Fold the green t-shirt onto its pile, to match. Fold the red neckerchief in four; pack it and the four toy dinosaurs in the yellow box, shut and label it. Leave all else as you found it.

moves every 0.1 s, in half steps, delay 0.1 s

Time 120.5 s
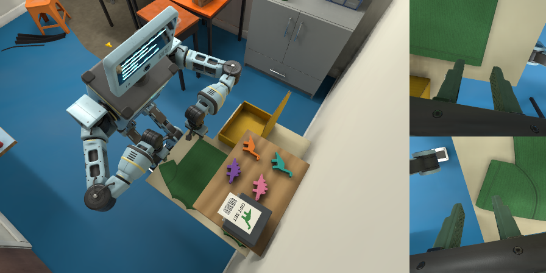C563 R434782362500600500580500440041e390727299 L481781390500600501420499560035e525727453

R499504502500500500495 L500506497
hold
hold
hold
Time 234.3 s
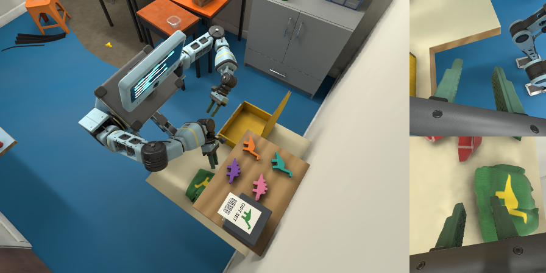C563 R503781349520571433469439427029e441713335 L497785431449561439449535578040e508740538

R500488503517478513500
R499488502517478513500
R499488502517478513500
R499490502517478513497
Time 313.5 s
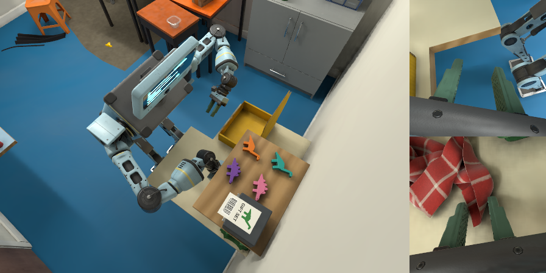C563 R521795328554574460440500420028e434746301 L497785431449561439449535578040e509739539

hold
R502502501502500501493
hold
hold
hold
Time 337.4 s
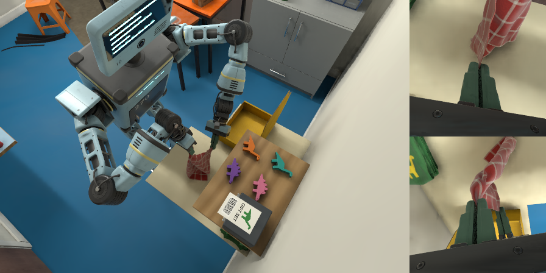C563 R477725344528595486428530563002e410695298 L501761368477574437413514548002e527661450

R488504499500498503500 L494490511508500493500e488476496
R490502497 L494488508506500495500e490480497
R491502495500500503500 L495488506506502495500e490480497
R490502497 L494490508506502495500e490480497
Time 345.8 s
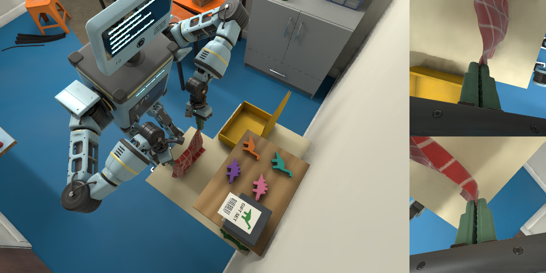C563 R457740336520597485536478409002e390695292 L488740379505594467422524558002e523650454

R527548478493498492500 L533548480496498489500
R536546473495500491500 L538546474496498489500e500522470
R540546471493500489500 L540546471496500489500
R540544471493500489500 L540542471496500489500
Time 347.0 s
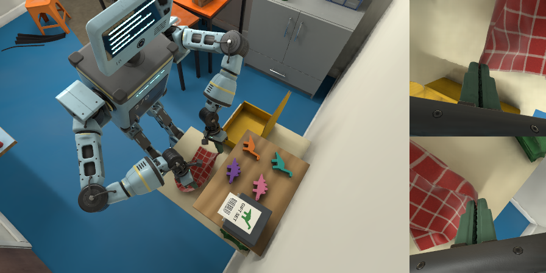C563 R481769318537589472532460414002e395711295 L513769361528588461429546553002e524671436

R540536471496502492500 L540540471499496492500
R539536469496502492500 L540538468499498492500
R542536469496502492500 L540536468499498489500
R542536469496502492500 L542534469499496489500
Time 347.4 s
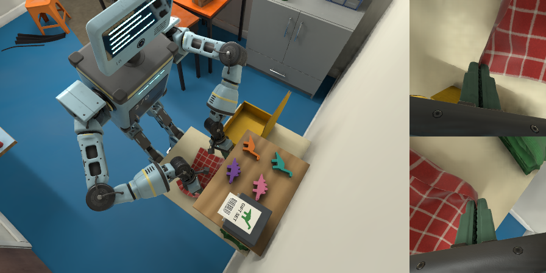C563 R490777311542586469528456415002e399715297 L522777355535585461431551551002e522679430

R542532469496502492500 L542532469499496492500
R534526476498502493500 L535526474498498493500
R523520483498502496500 L523520483
R512510491 L512510491500500497500
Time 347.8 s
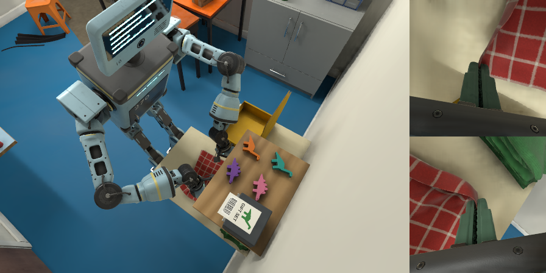C563 R498783306545583467525453415002e403718300 L530783349540583461433555550002e521685426

R502502497
hold
hold
hold
R492490507 L492490507499500502500
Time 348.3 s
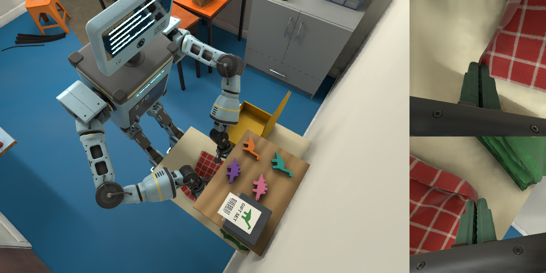C563 R498783305545583467525453416002e403718300 L530783349540583461434556550002e520686426

R481476515502498504500 L481478515499500504500
R469462524502498507500 L469462524502502507500
R460456529504498508500 L460454529503504510500
R457452532505498509500 L457450532503504512500
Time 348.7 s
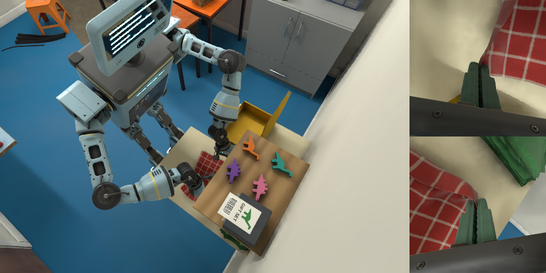C563 R493777309543585468527454415002e400715297 L525777353537584461432553551002e522678430

R458450531505498509500e484466485 L457450532503502512500
R458450531505498509500 L457450532504502511500
R455450531506498512500 L457450532504502511500
R457448530506498512500 L458448531503502512500
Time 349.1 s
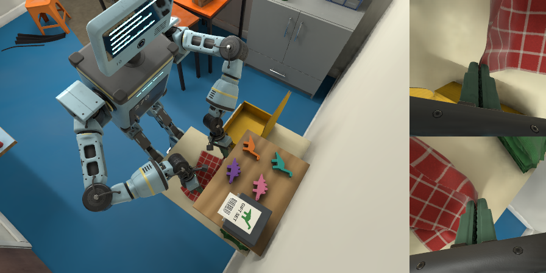C563 R484767316538588472531460414002e396708295 L516767360529588462429546553002e524668437

R460446529507500511500 L461448531503502512500e500452530
R460446529507500511500e494480498 L461446531505502514500e495450529
R461446531507500511500e492474494 L460446529505502514500
R457454532509500512500 L457452532505502514500
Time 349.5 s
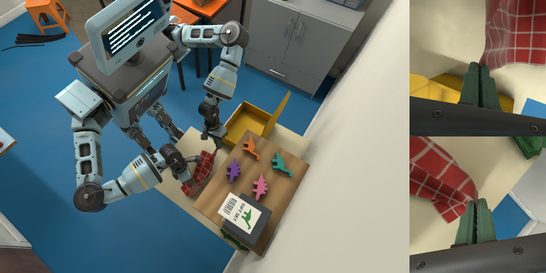C563 R475755323531592477535467412002e393702293 L507755366519591464425537555002e523658443

R458444531508500509500 L458446531503502512500
R456454534509500512500 L456454534505502514500
R455456536509498512500 L456456534505502514500
R452458536509498512500 L455460536505502514500
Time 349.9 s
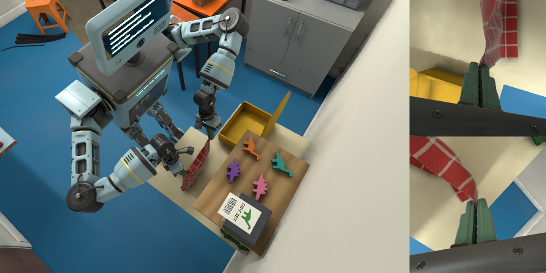C563 R465744330524596483537475411002e392696292 L497744373510594466423529557002e523651451

R449462536507498513500 L451462538505502514500e497478530
R448464538507498513500 L447464540505502514500e497478530
R448466538509498512500 L448466538505502514500e507496531
R457472532505498509500 L457474532503502512500e516516528
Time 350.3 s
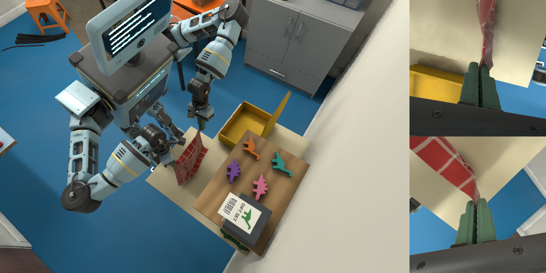C563 R454735338516598488540483410002e390692292 L486736382500595469421519559002e523648458

R469482524504498508500 L472482524503500510500
R485492513 L486492512
L495498504
hold
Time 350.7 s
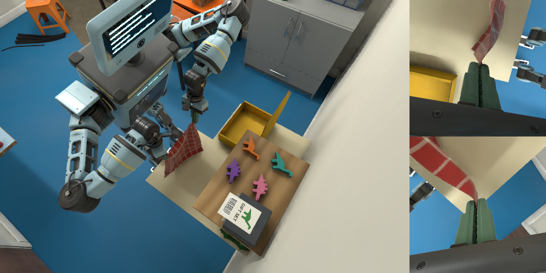C563 R448732342512599491542487410002e390691292 L481732386495595470420514559002e524649461

hold
hold
hold
hold
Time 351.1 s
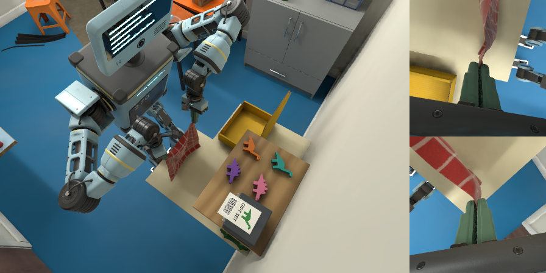C563 R448732342512599491542487410002e390691292 L481732386494595470420514559002e524649461

hold
hold
hold
hold
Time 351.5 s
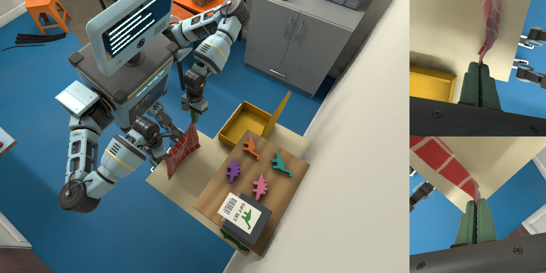C563 R448732342512599491542487410002e390691292 L481732386495595470420514559002e524649461

hold
hold
hold
hold
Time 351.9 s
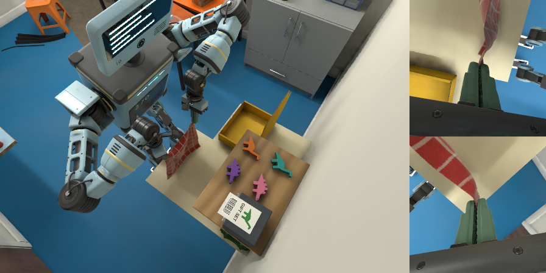C563 R448732342512599491542487410002e390691292 L481732386495595470420514559002e524649461

hold
hold
hold
hold
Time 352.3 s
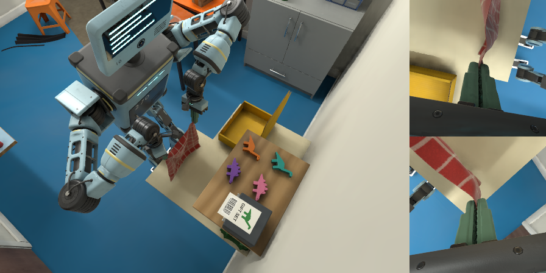C563 R448732342512599491542487410002e390691292 L481732386495595470420514559002e524649461

hold
hold
hold
hold
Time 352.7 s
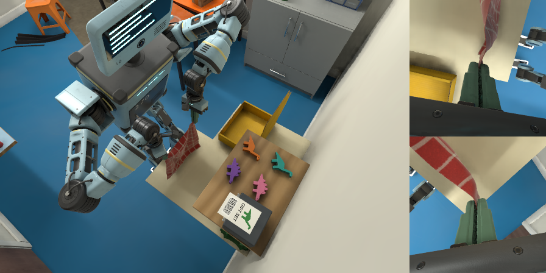C563 R448732342512599491542487410002e390691292 L481732386495595470420514559002e524649461

hold
hold
hold
hold
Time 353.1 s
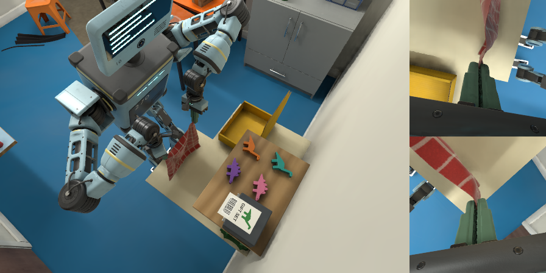C563 R448732342512599491542487410002e390691292 L481732386495595470420514559002e524649461

hold
R500484500 L500484500502496501500
R500468500 L501468498503490502500
R504458498 L502458497503482502500e498494509
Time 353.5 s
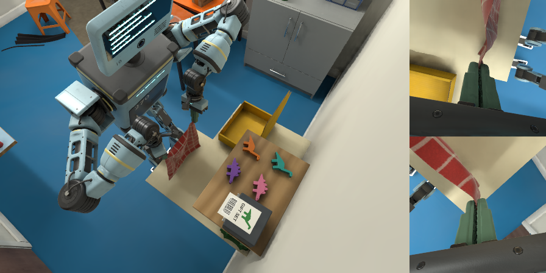C563 R448729342512599491542487410002e391689292 L481729386495596471418513556002e524648462

R506458495 L506458495504476505500e503502510
R512470491 L512470491503478502500e502500504
R518486486500498497500 L518486486502480501500e498496499
R534500476496500495500 L532502475500484497500
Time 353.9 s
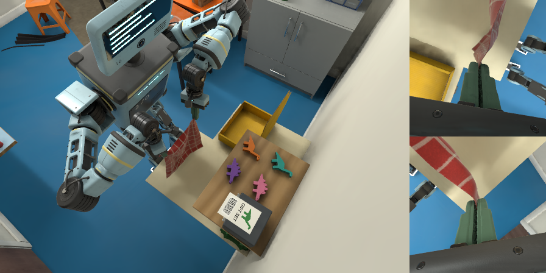C563 R451722340512599491542487410002e392686292 L483722384497596472410510542002e524648462

R547512466493500492500 L545512464496488495500
R552518462493500489500e503506500 L551518461495492491500
R551522464494502488500 L549522462494494488500
R548526464491504488500 L547526463494496488500e499506479
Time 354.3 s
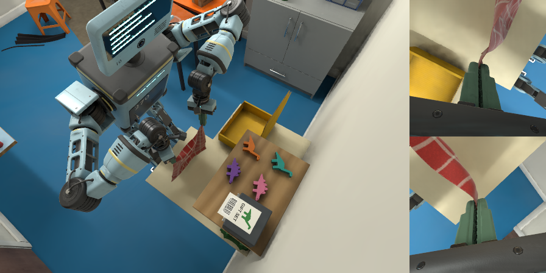C563 R462726333519597487540480411002e393688292 L494726376505595469408516535002e524650459

R545532464491504488500 L545530464494498488500
R544534466493504487500 L546534467494500488500
R543536468494502488500 L543538468495500486500
R542538469493500489500 L542538469495502486500
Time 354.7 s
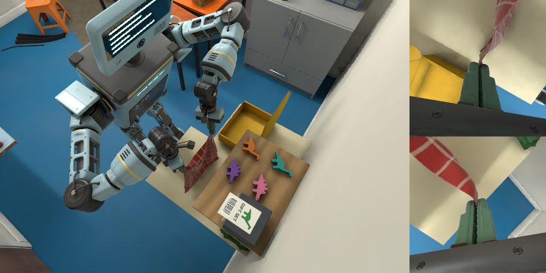C563 R473734324527594480536471411002e394692293 L505735368515593466410528534002e525654453

R540540471493500489500 L539540469497504485500e498516470
R539544472493500489500 L538542471498504486500e496514469
R538544474493500489500 L536544470498504486500
R536544473493500489500 L536544473495504486500
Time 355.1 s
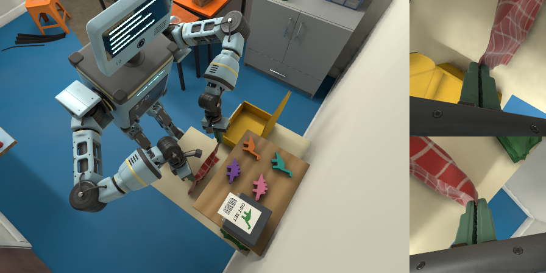C563 R480742319533591476534464413002e396697293 L512742362523590464414536536002e524658446

R535548474495502491500 L534550476497502488500
R534546476495502491500 L534546476500502487500
R533548477495500494500 L532548475500504487500
R530550478495500494500 L531548476499504489500
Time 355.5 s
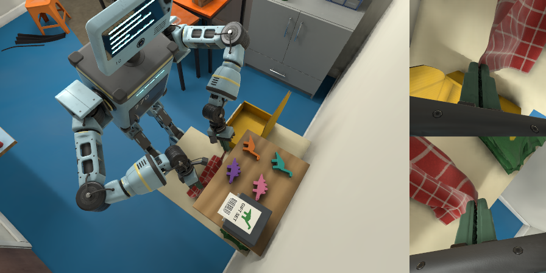C563 R488753313538588472531459414002e398703294 L520753357531588463419544538002e524665440

R530550478495502491500 L530550478499502489500
R530550478495502491500 L530550478499502489500
R529552479496502492500 L527552478499502489500
R527552478496502492500 L527552478499504489500
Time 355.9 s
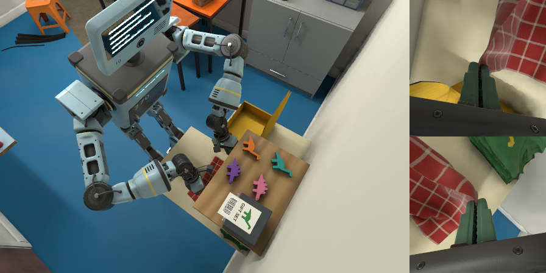C563 R495766308543584468527454415002e400709296 L527766351538584462424552540002e524674434

R529550479496502492500 L529552479500504487500
R529550479496504492500 L529550479500504487500
R526550480496504492500 L528550481499504489500
R522540484498502493500 L521542483499502492500
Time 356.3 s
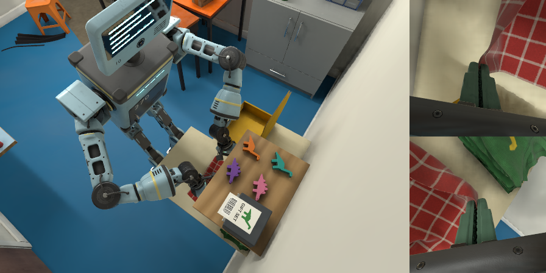C563 R500776304547581465523451416002e404715299 L532776348543581461430558542002e522683429

R514528488498500493500 L514530488499502494500
R506514495498500496500 L508514493
hold
hold
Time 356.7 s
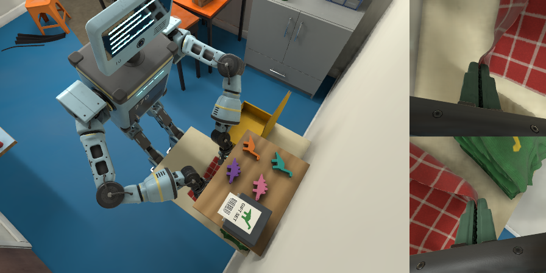C563 R502780303549579464521449417002e404718300 L534780346545580460432560542002e521687427

hold
R495490504 L494490505
R488478509502500501500 L489476511499500502500
R479462514 L482462517499498504500
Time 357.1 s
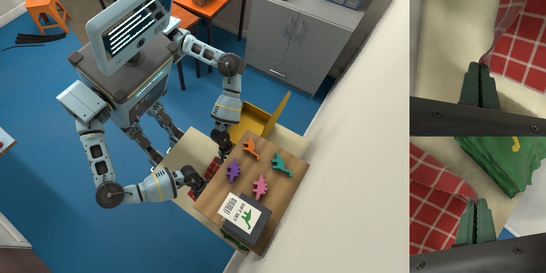C563 R501777303549580464521450416002e403717299 L533777347544580460431559542002e522685428

R475454519502500504500 L476454522499498504500e507454518
R472450519 L474450523499500504500
R474450520502500504500 L476450522499500507500
R472450519 L477448520498498506500
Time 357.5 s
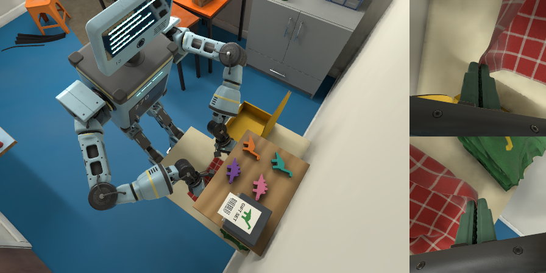C563 R495767308547581465522451416002e400712297 L528767352541581459429557541002e524675433

R475448519502502501500 L476448522498498506500
R475448519502502501500 L476448522498498506500
R475448519 L477448520496498505500
R477448517502500501500 L480448520496498505500
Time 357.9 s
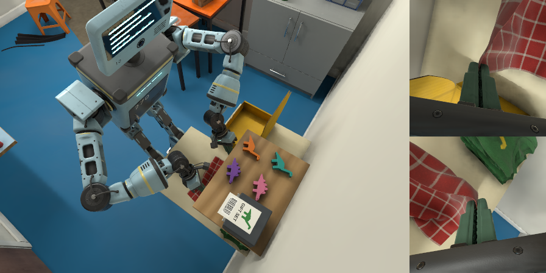C563 R490755312546582466522452415002e397707295 L522755356539582458426555538002e525667439

R479446514502502501500 L479448517496498505500
R482446514 L482446517496498505500
R483444512502500501500 L483444515497498508500
R484444511503500502500 L486444512497496508500
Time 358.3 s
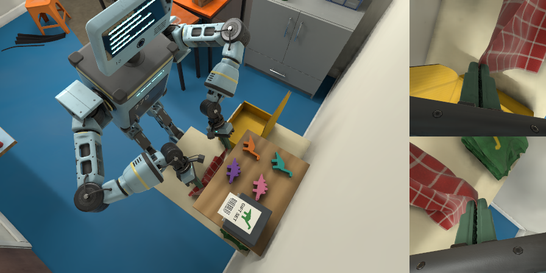C563 R485743315545583466522453414002e395701293 L518743360536582456423553535002e525659446

R487442510502500504500 L489444511498496506500
R488442509502500504500e504464498 L490442510499498507500e492462527
R491444508e504464498 L491442508499498507500
R492454507502500501500 L494452505498496506500
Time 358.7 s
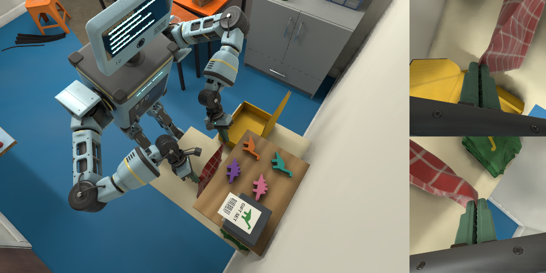C563 R483730317544584468522455414002e395694293 L516730362533583455419549533002e523652452

R495468504 L496468505
R499480502 L499482502
R500494500
hold
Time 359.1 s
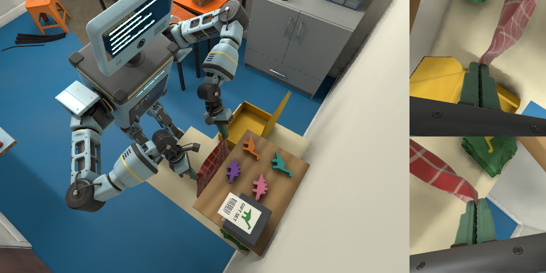C563 R482726317543584468523456413002e395692293 L515726363532584455418548532002e523650454

hold
L500500500499500502500
hold
hold
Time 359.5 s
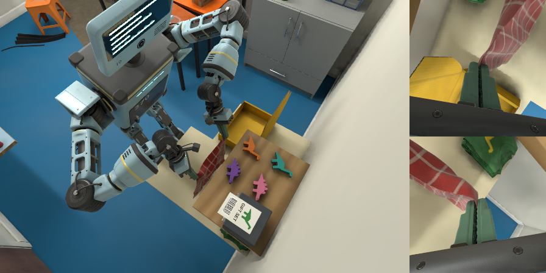C563 R482726317543584468523456413002e395692293 L515726362531583455418548531002e523650454

hold
hold
hold
hold
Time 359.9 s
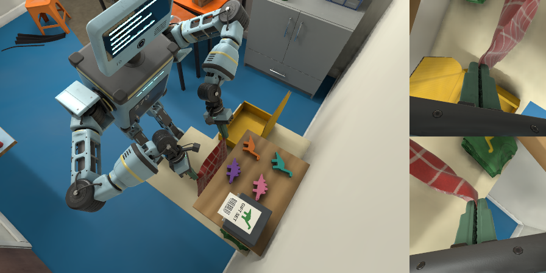C563 R482726317543584468523456413002e395692293 L515726362531583455418548531002e523650454

hold
hold
hold
hold
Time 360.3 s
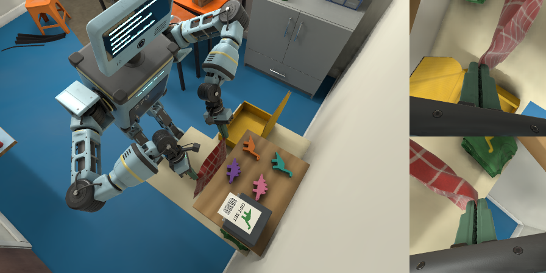C563 R482726317543584468523456413002e395692293 L515726362531583455418548531002e523650454

hold
hold
hold
hold
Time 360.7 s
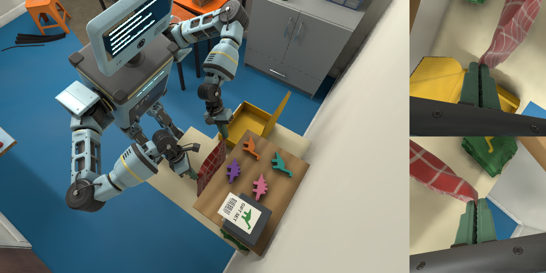C563 R482726317543584468523456413002e395692293 L515726362531583455418548531002e523650454

hold
hold
hold
hold
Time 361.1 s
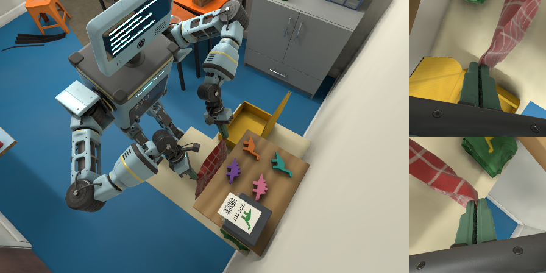C563 R482726317543584468523456413002e395692293 L515726362531583455418548531002e523650454

hold
hold
hold
hold
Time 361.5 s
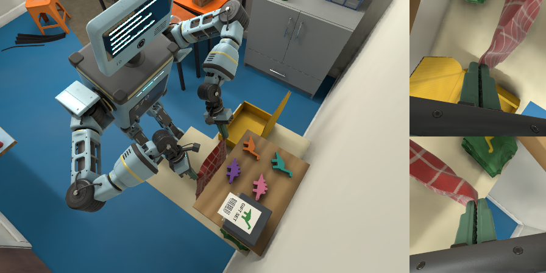C563 R482726317543584468523456413002e395692293 L515726362531583455418548531002e523650454

hold
hold
R491508505502500504500 L492508507503500502500
R482516514502498507500 L482516514505502504500
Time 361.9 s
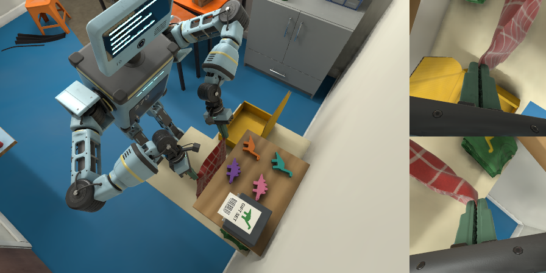C563 R481726318542585469523456413002e395692293 L515727363531584456418547532002e523650454

R471524521504496511500 L470524522508504506500
R464530527506496512500 L464530527509504507500
R458534531507494513500 L460534529511506509500e502504497
R460536529506494515500 L458536531511506511500e501504496
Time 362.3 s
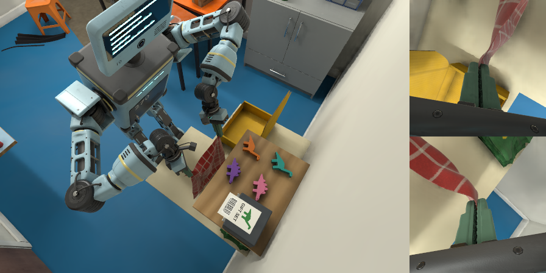C563 R474733324536589474530462412002e393694292 L507733368525588460417541538002e524651454

R460536529506494515500 L458534531510506510500
R460536529507494513500 L460536532511508509500
R460534529507494513500 L461534531511508509500
R461538531507494513500 L462536529510506510500
